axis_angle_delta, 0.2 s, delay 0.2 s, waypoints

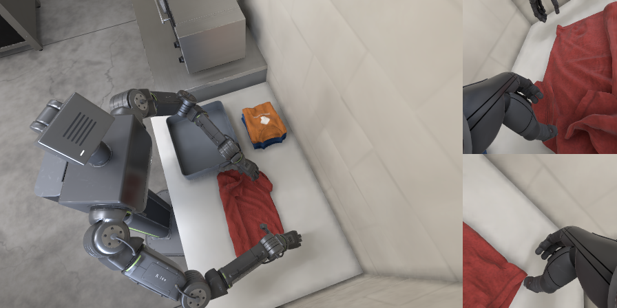R 621 -182 78, 1 0 -100, 95 32 0, 39, tips 12 13 105, 18 65 105, 3 65 105, -10 65 102, -23 67 92. L 463 96 79, -1 0 -100, -87 49 1, 48, tips 13 -9 105, 17 -69 105, 4 -69 105, -11 -70 102, -23 -71 91. Base. Camera 443 -279 1208, -4 40 -92, 100 -1 -5

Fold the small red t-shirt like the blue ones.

right position: 0.2 0.2 -1.8; gripper: 4.0; thumb: 0.0 -0.1 0.0; index: 0.0 0.0 0.0; middle: 0.0 -0.1 0.0; ring: 0.0 -0.1 0.0; little: 0.0 -0.1 0.0
left position: 6.5 0.9 0.0; rotation: 0.00 0.00 1.00 15.4; gripper: 4.8; thumb: 0.0 0.0 0.0; index: 0.0 0.0 0.0; middle: 0.0 0.0 0.0; little: 0.0 -0.1 0.0
base: 0.0 0.0 0.0
